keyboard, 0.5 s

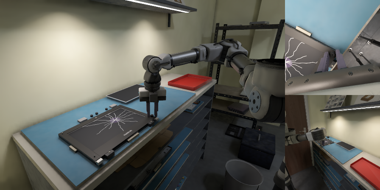R 37 335 627, 0 100 0, 100 0 9, 21. Base. Camera 376, -1 36 93, 100 2 0

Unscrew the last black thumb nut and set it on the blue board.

> e39
